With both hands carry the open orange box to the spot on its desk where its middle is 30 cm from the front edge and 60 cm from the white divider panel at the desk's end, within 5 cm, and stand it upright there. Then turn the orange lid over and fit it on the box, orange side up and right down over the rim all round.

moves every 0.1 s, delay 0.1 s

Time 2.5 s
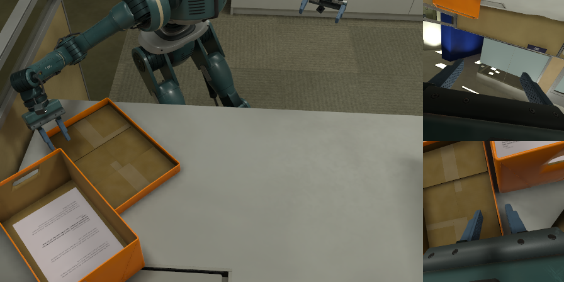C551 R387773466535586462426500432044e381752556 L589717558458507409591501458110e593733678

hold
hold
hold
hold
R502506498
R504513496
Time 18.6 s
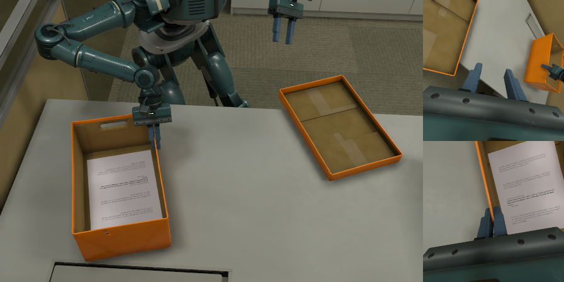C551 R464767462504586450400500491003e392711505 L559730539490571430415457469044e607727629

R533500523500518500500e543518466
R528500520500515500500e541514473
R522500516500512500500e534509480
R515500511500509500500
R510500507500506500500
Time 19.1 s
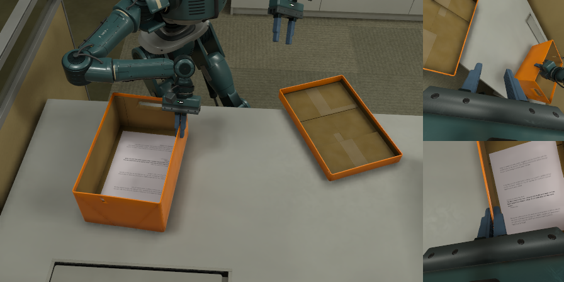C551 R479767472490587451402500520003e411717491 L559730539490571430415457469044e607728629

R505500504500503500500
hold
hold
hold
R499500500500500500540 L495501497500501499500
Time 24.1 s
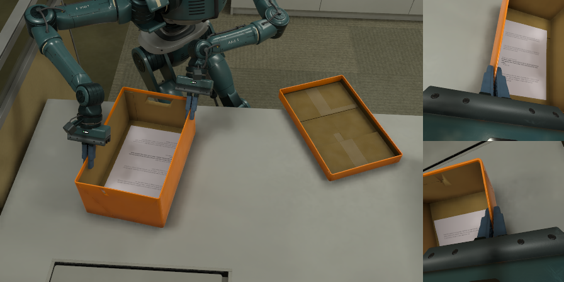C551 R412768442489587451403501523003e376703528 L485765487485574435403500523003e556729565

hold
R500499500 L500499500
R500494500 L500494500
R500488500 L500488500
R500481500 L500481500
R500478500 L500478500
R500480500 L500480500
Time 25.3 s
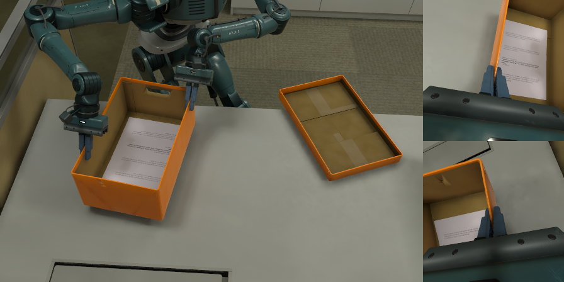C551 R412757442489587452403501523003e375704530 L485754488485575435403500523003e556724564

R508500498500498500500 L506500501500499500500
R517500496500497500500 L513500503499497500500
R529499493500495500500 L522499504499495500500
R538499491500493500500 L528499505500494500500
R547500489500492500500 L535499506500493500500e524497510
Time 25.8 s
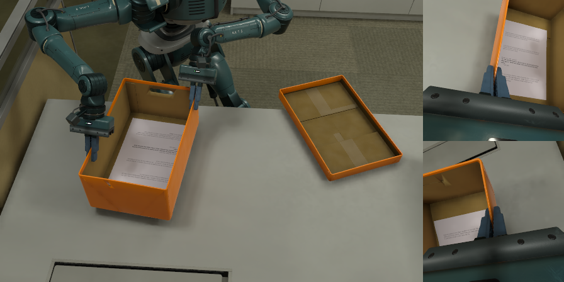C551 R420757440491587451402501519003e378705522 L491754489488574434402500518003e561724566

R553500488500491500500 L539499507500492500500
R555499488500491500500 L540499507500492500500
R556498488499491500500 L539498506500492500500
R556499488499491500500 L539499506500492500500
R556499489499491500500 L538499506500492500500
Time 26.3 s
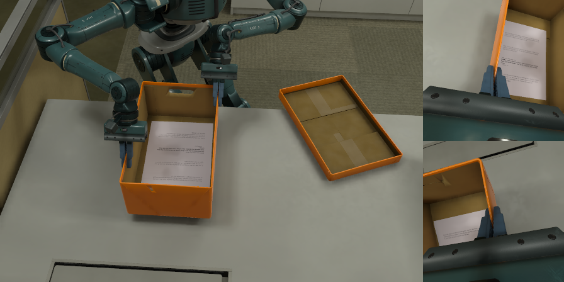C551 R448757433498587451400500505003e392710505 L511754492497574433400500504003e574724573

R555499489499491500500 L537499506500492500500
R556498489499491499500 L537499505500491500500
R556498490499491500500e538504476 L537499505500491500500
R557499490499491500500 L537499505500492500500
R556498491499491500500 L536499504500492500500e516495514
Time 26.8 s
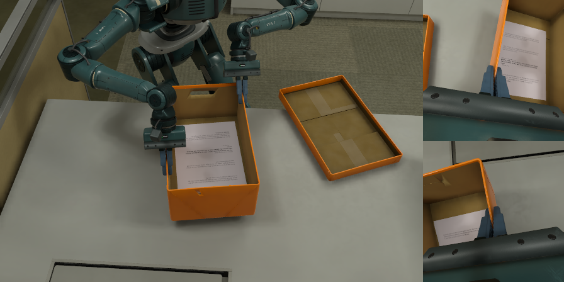C551 R477756427505587451401500489003e412713491 L531753494507574433401500489003e584725581

R556499491499491499500 L536499504500492500500e514496513
R556499491499491499500 L535499504500492500500e512497512
R557499491499491499500 L535499504500491500500
R556499492499491499500 L535500503500492500500
R553501493499492500500 L533502502501492500500
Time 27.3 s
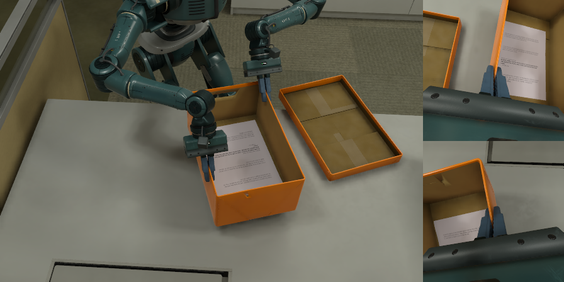C551 R506756422513587452403500475003e437715483 L549753496517574435403500474003e591724588

R546507494499492500500 L529508502501493500500
R537515496499494499500 L523515501501494500500
R521520498499496499500 L512521500
R508521499 L504522500
R501518500 L499519500
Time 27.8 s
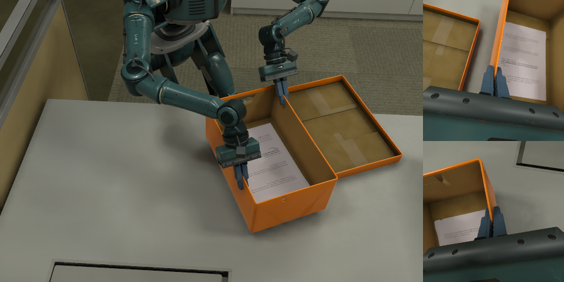C551 R525762419517587454406500466003e452718483 L561759497523574436406500466003e593728592

R499513501 L499514500
R499507501 L499508500
hold
hold
hold
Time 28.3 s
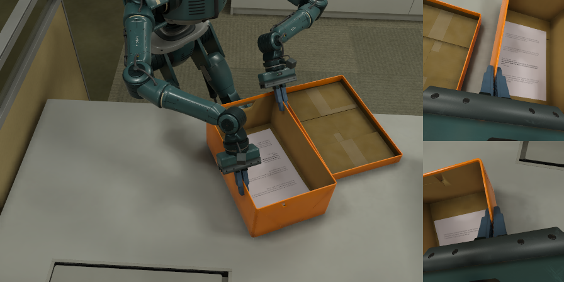C551 R525767419517587453406500466003e451720484 L561764497523574436406500466003e592730593

R500501500500499500540 L499500499501500500540
hold
hold
R499500500
hold
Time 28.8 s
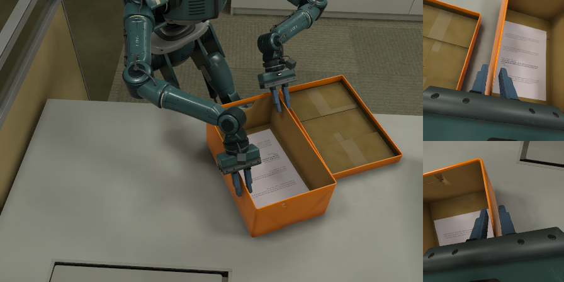C551 R525767419517587453406500465031e451720484 L561764497523574437406501466032e592730592

hold
hold
hold
R500496501 L499497502
R499490502 L498490505
R498480503 L496480511e506489504
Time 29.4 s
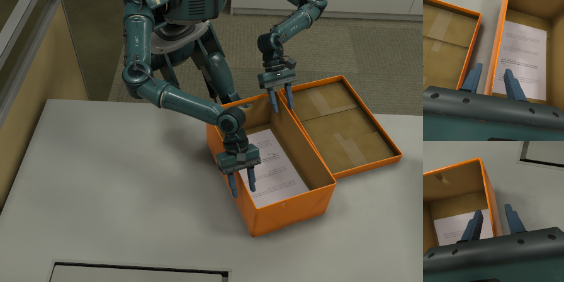C551 R525766419517587453406500465043e451719483 L560763497523574437406501466043e593729592

R498471505 L494470518499501501500e509484507
R495463507 L493470526496503503500
R488459509499499500500 L493479533492507507500
R478461509499497499500 L494492535490510509500
R467468509498495499500 L495502533489512510500
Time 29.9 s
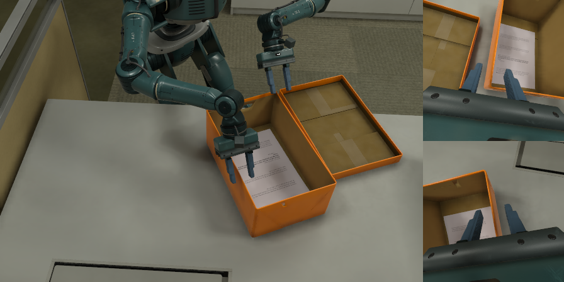C551 R521749423518586452407500464043e443712483 L557751510514570430404492473043e601728606

R457477508497494499500 L496507531488512510500
R454483508497493498500 L496509531488512510500
R453486507497493498500 L496508531488512510521
R452486507497493498500 L496508531488512510500
R454486507497493499500 L497508531487512511500e499497560
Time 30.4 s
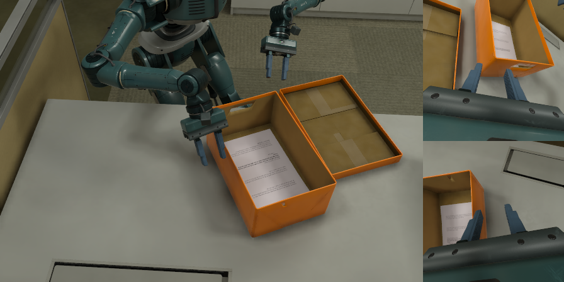C551 R499738427527583450411501454043e417711489 L555755527485554417404471498052e605735637

R456487507497493499500 L497509532487511511500
R461489506497494499500 L497509532488510512500
R467490505498495499500 L496510531488509513500
R475492504498496499500 L498511529487506515500
R482495503 L499512527488503516500
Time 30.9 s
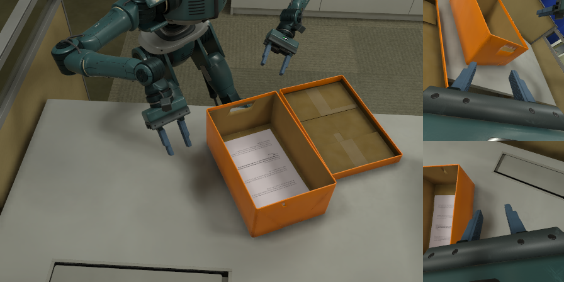C551 R478732431534579450417500444043e399709499 L554760543461529413415453522064e603728661

R489498502500498500500 L500513525489500517500
R495499500500499500500 L501514521491498517500
L502516517493496518500
L502516511494493518500
L502516507496491517500
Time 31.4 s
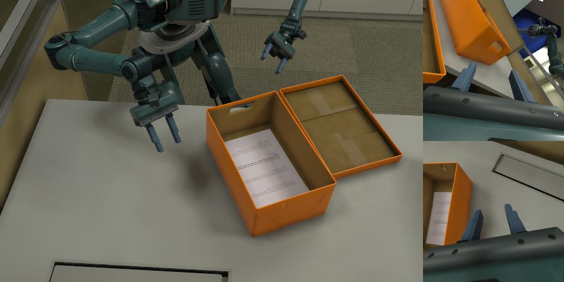C551 R474731432535579450418500443043e396709501 L555767554460502409432433529064e600731666

L504516504498489516500
L505515502500488516500
L504516500501488516500
L505516499501488515500e495517494
L505516498501487515500
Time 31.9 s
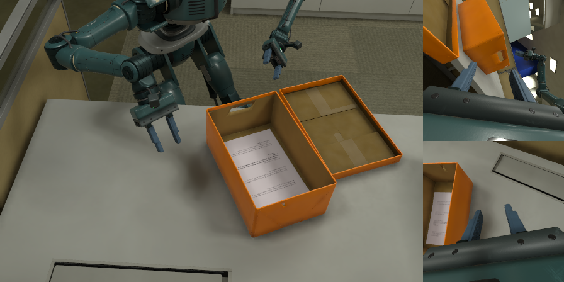C551 R474731432535579450418500443043e396709501 L557775556480491402450415518064e597740665

L505516499501487515500
L504516499501487515500
L505516499501488515500
L505517499502488516500
L505517500502487515500
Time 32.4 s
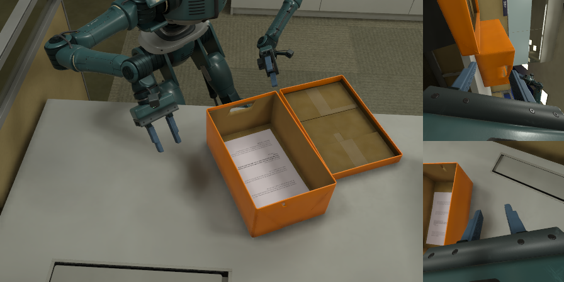C551 R474731432535579450418500443043e396709501 L560784555505492400472404506064e593750662

L504516500501487515500
L504515500501489514500
L504513500501491512500
L502510500501493509500
L501507500501494506500
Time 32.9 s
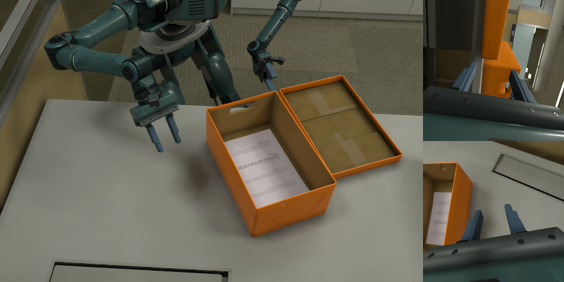C551 R474731432535579450418500443043e396709501 L562792555526498403495400501064e588758660

L501504500
L501502500500499501500
hold
hold
hold
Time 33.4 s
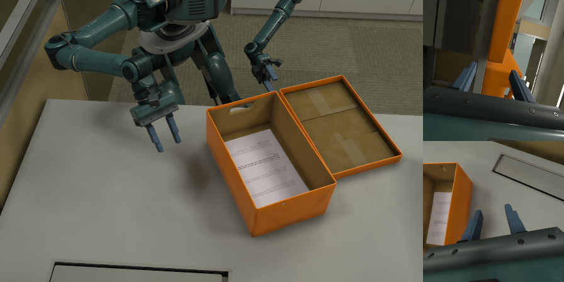C551 R474731432535579450418500443043e396709501 L562793555530500405500400500064e587759660

L502499493
L504499485
L507498474e502505481
L509499468
L509499467
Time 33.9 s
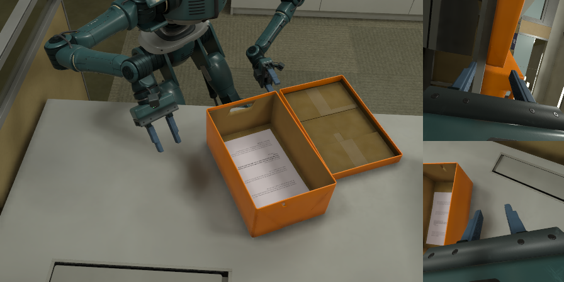C551 R474731432535579450418500443043e396709501 L565793545530500405499400500064e587761653

L509499470500500501492
L508499477
L506500484
L502500492
L501500498
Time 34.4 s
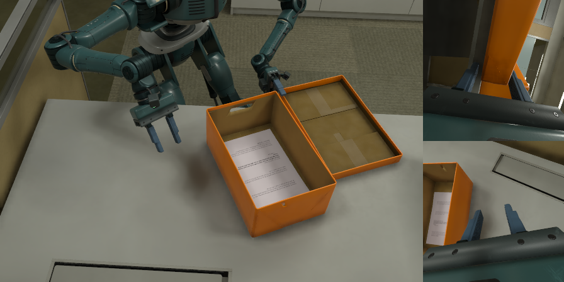C551 R474731432535579450418500443043e396709501 L568793535530500405500400500056e587763646

L500500500
L500500500500500500494
hold
L500500500500500500460
L500500500500500500460
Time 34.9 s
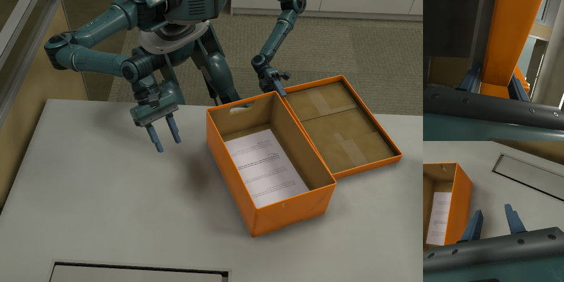C551 R474731432535579450418500443043e396709501 L568793535530500405500400500042e587763646

L500500500500500500460
L500500500500500500490
L500499500500500499490
L500496500500500497490
L500491500500500494500
L500485500500500490500
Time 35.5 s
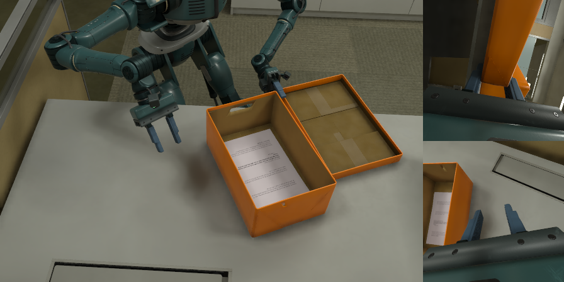C551 R474731432535579450418500443043e396709501 L568791535530500405497400499038e587763646

L500483500501499489500e506494499
L500485500501499490500
L500489500500500492500
hold
hold
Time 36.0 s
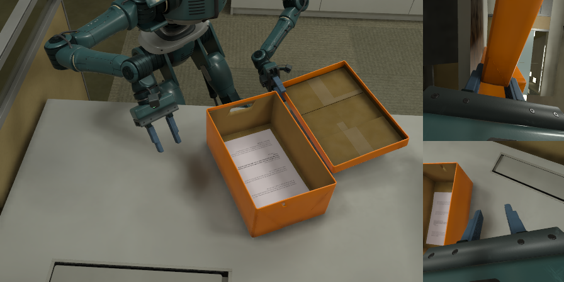C551 R474731432535579450418500443043e396709501 L568785535530497405483402498038e589761646

hold
L500497500500500496500
L500494500501500493500
L500489499502499489500
L500486499503499486500
L500483498504499483500
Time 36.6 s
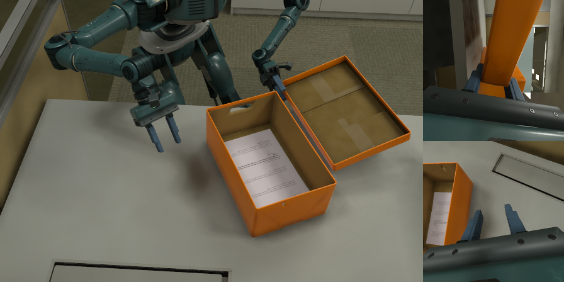C551 R474731432535579450418500443043e396709501 L568782534530496405472404495038e590760646

L500481497505499481500
L500480496505499480500
L499480495505499480500
L499481494505498480500e507493490
L499481493505498480500
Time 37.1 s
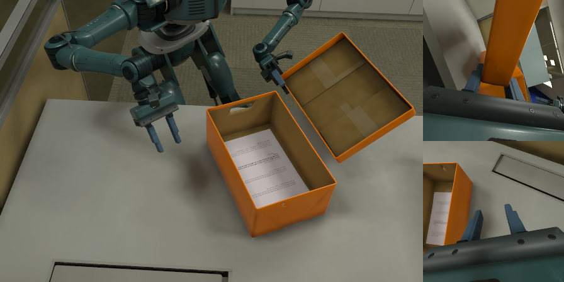C551 R474731432535579450418500443043e396709501 L568773533530494405442419486038e593756644

L499481493505498480500
L499481493506498481500
L499481492506498481500
L499481491505498480500
L499482491505498480500
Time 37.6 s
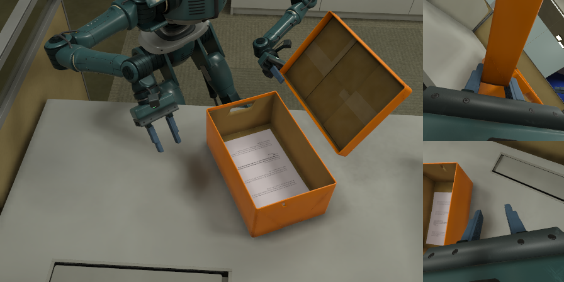C551 R474731432535579450418500443043e396709501 L567763529532494405419446477038e596753638

L499483491505498481500
L499484491505498481500
L499485490505498480500e506490484
L499486490505498480500
L499486489505498481500
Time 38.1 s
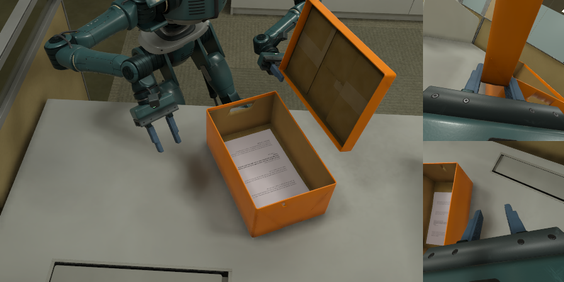C551 R474731432535579450418500443043e396709501 L566755524532492406407479470038e599748631

L499488490506498481500
L499488490505498481500
L499490490505497481500
L498491490505497481500
L498492490505498481500
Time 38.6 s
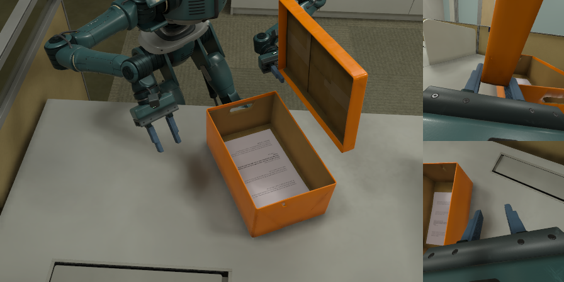C551 R474731432535579450418500443043e396709501 L566749518533491406407516466038e600744623

L499492490505498481500
L499494490505497481500
L499495491505497482500e501489485
L499496491505497482500
L499496492505497482500
